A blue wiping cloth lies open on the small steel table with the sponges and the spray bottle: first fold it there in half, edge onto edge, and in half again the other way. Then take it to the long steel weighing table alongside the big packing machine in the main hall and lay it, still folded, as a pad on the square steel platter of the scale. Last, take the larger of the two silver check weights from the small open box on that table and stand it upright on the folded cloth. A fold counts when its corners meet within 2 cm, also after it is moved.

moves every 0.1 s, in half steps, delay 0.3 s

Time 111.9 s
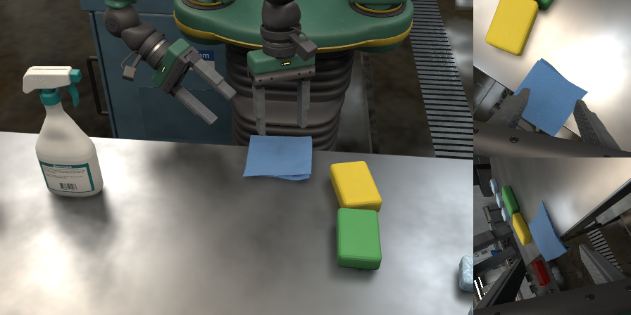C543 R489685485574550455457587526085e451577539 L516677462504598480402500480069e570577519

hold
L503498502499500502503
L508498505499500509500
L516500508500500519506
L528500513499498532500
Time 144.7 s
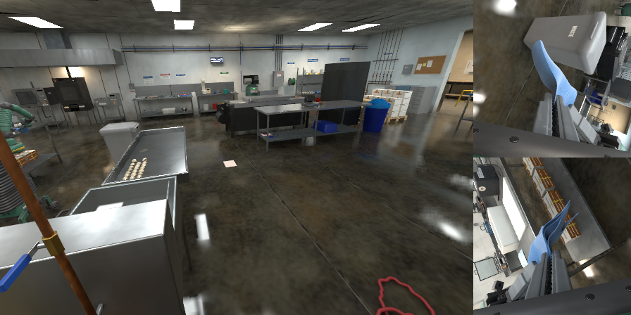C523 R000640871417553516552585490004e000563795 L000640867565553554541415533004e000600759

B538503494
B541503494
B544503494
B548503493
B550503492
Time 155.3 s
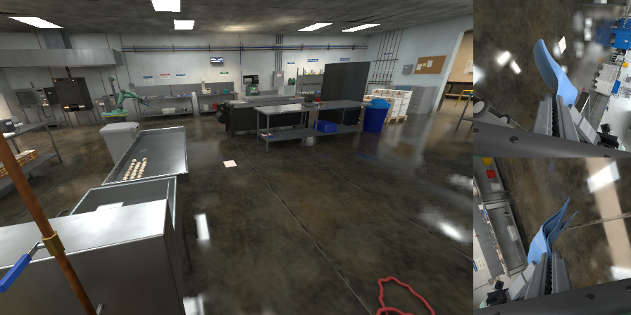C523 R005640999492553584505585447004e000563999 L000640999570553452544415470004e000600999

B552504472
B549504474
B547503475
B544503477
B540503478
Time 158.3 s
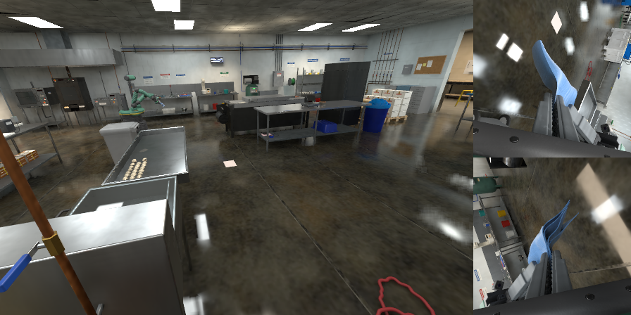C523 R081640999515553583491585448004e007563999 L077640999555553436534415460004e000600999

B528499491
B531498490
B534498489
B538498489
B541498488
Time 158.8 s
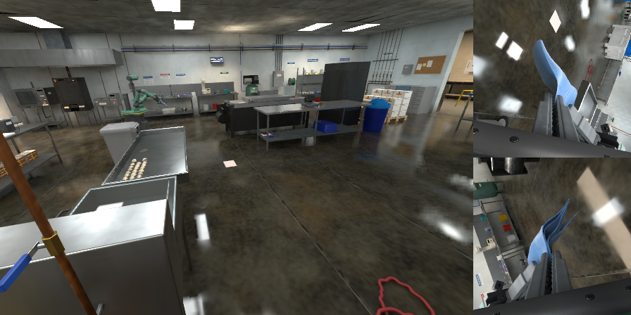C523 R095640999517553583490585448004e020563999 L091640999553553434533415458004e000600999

B544497486
B547497485
B550497485
B552497484
B554497483
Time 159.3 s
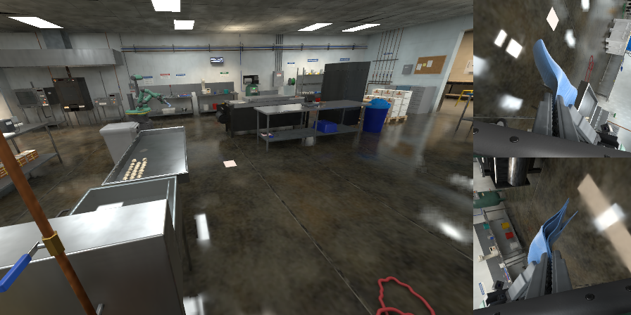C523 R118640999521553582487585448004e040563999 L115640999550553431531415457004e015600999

B557496483
B560496482
B562496481
B564496480
B565496480
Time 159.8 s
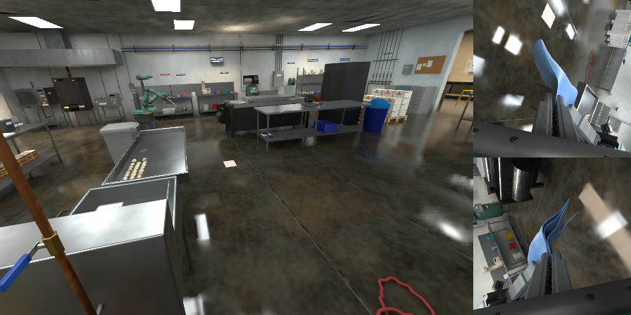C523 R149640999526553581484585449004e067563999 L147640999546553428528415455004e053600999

B567496479
B569495479
B570495479
B571495478
B573495477
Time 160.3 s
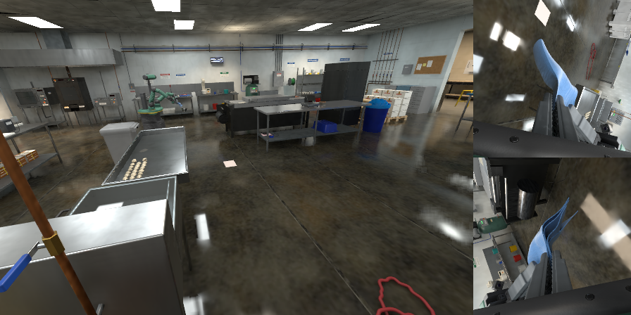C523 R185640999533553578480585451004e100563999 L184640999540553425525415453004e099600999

B574495477
B574495477
B574495477
B575495477
B575495477
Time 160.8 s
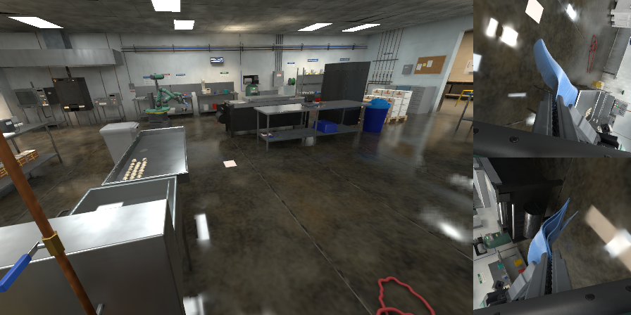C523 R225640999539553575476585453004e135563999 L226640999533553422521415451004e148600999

B575495477
B575495477
B575495477
B574495477
B573495477
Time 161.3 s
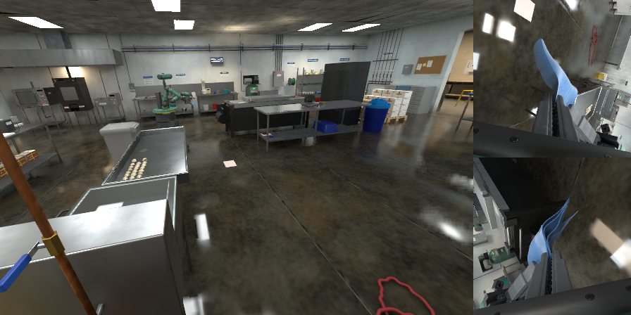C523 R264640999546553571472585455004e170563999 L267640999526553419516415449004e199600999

B573495478
B572496478
B571496478
B569495479
B568495480
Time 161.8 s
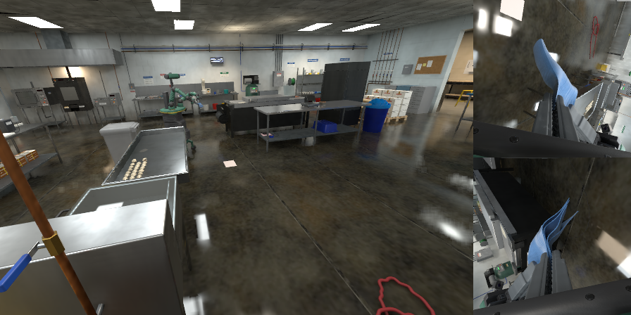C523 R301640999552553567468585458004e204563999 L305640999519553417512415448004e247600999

B566496480
B564496480
B562496480
B560496481
B558496482
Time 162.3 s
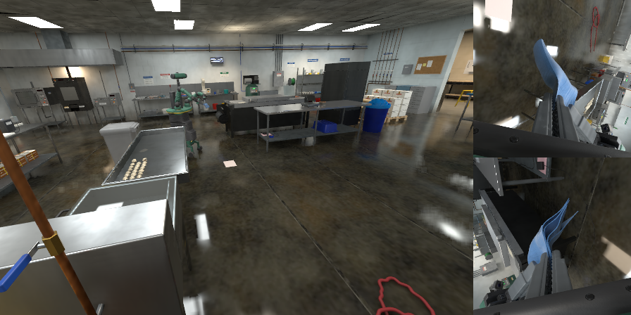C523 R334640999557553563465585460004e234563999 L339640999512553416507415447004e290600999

B556497483
B553497484
B550497485
B548497485
B545497486
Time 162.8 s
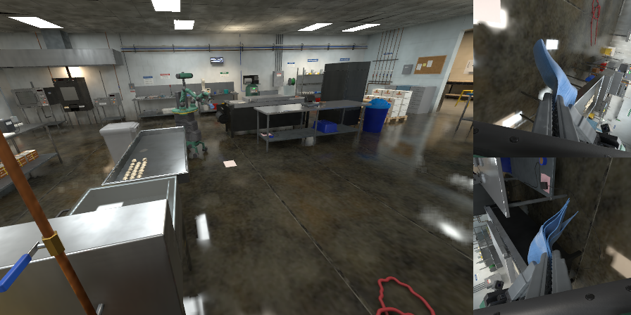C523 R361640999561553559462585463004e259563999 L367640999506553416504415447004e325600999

B542498487
B539498488
B536498489
B533498490
B529498491
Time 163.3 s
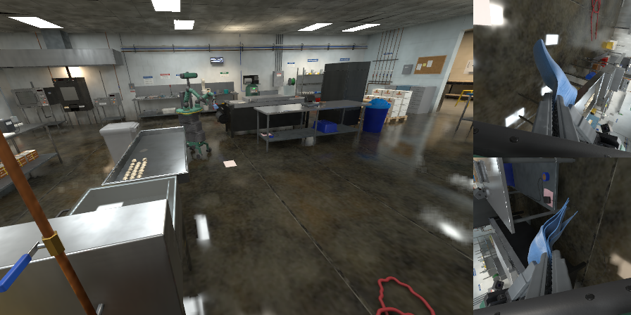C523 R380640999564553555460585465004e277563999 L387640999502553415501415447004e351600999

B526498492
B522499493
B519500494
B515499495
B512499497
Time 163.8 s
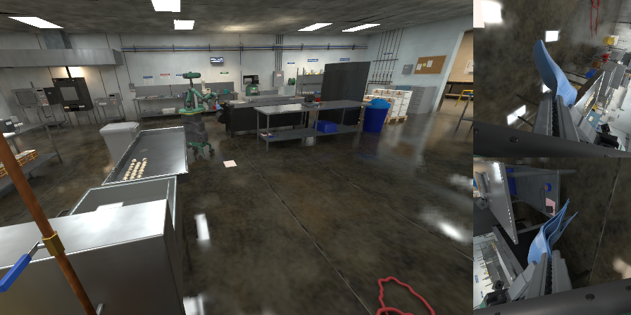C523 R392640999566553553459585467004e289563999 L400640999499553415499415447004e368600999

B508500498
B505500498
hold
hold
hold
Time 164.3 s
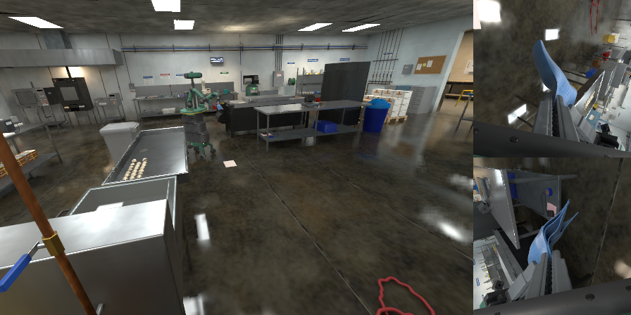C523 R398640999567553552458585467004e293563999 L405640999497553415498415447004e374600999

hold
B503500500
B507499500
B510499501
B513499501
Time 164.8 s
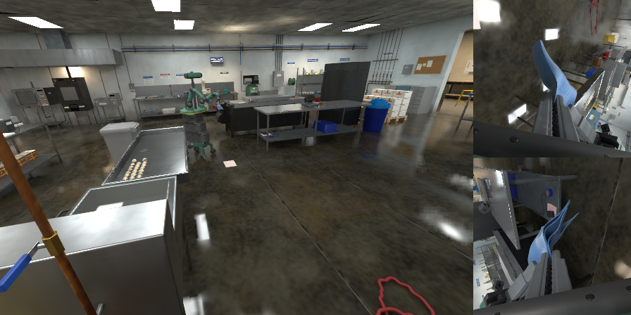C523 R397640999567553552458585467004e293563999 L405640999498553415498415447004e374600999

B517498501
B521497501
B525497501
B528498501
B531497501
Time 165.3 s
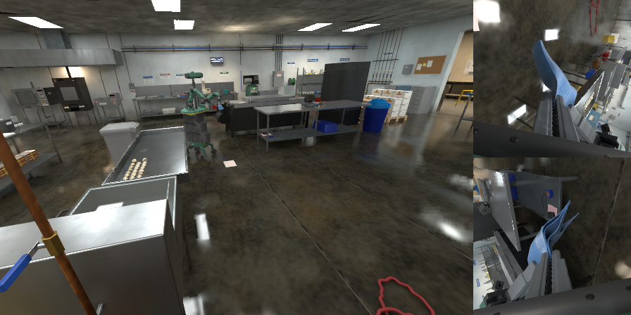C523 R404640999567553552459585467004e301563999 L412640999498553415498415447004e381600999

B534496502
B538496502
B541496502
B544496502
B547495502
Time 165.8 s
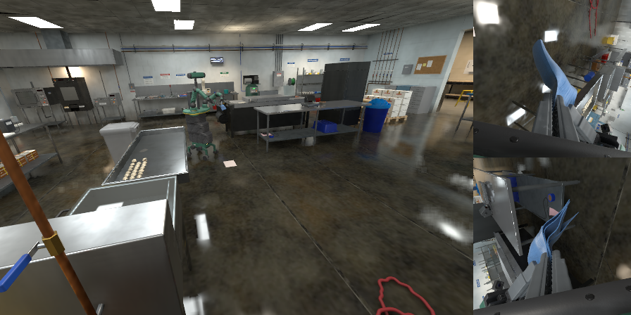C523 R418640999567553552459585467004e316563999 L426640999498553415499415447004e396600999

B550495502
B552495503
B554495503
B557494503
B560494503
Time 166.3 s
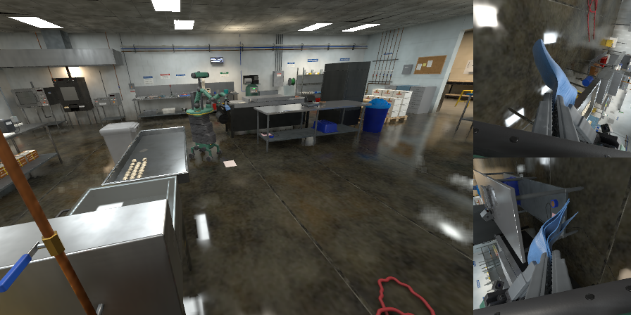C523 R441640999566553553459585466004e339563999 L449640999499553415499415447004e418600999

B562493503
B564493503
B565493503
B567494503
B569493503
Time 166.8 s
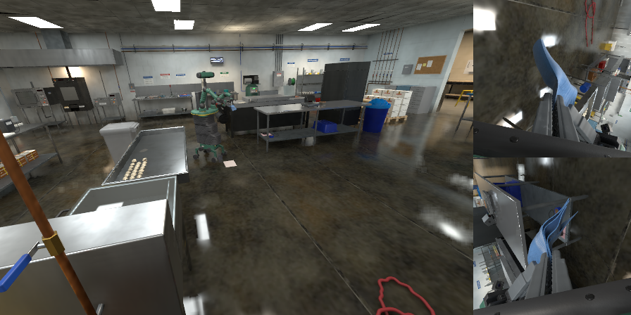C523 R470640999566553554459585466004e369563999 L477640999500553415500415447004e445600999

B570493503
B571493504
B573493504
B574492504
B574492503
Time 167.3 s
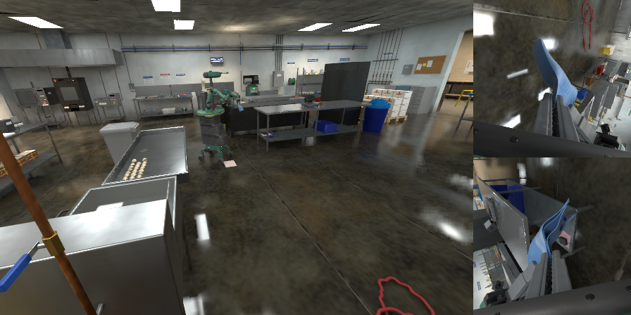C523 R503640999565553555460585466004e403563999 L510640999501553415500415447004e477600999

B574493503
B575493504
B575492504
B575492504
B574493503
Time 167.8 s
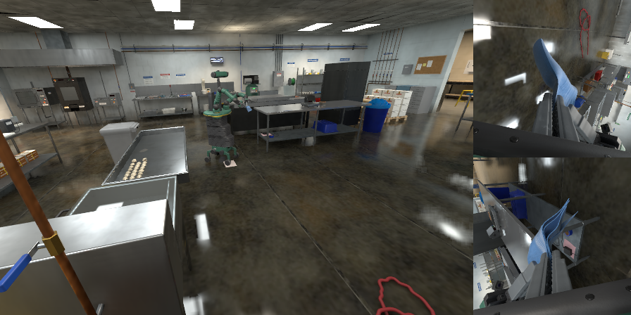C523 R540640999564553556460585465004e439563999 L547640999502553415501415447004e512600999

B574493503
B574492504
B573492504
B572493503
B571493503
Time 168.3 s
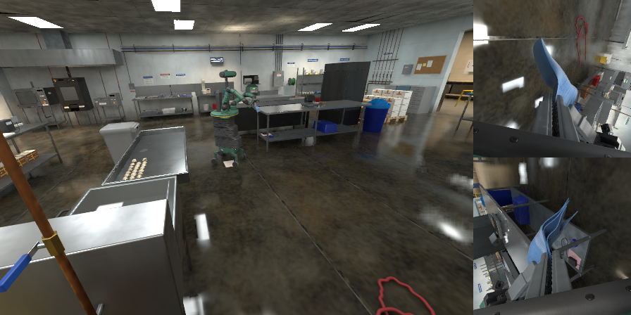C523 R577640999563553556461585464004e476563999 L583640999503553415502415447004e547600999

B569493504
B568493504
B567493503
B565493503
B562494503
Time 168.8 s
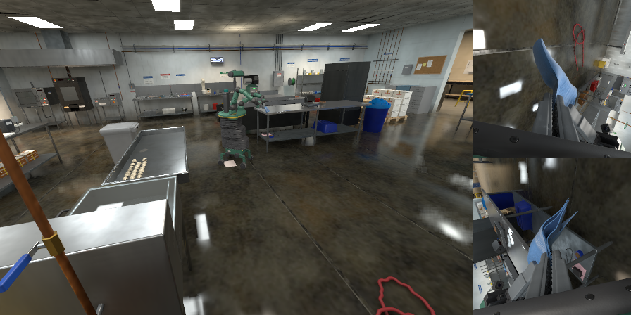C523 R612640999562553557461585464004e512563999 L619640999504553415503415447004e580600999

B561494503
B559494503
B556494503
B553495502
B551495502
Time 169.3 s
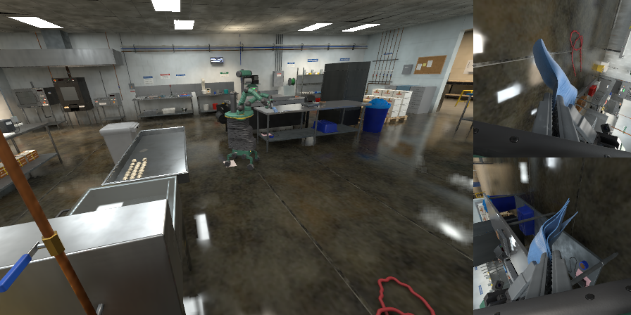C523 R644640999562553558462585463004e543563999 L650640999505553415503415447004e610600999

B548495502
B545495502
B543496502
B540496502
B536496502
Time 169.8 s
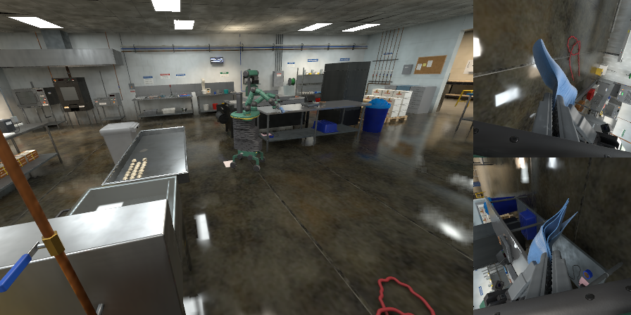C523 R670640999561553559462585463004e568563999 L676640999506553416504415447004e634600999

B533496502
B530497502
B526498501
B522498501
B519498501
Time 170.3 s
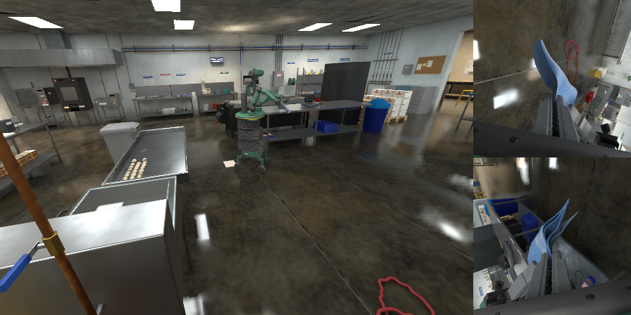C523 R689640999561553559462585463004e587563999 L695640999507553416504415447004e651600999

B516498501
B512499500
B508499500
B505499500
hold
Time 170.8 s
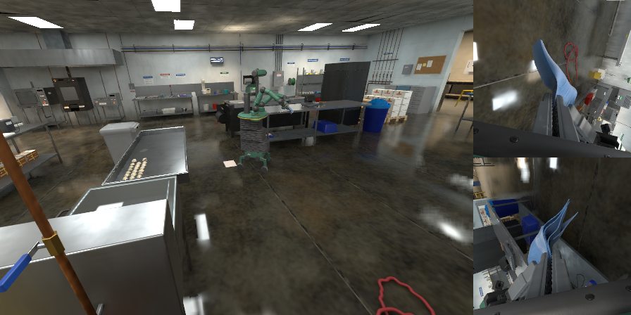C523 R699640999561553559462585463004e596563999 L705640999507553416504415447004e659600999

hold
hold
hold
hold
hold
